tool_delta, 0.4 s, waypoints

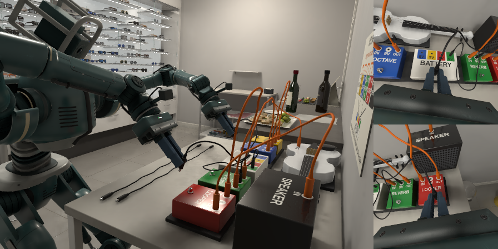R -8 217 584, 62 73 -30, -42 -2 -91, 10. L 166 217 894, 55 72 -43, -62 1 -79, 10. Base. Camera 1179, 1 22 98, 100 -4 0

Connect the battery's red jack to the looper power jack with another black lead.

R515477550493534507491 L512521552506532495490 B500500500
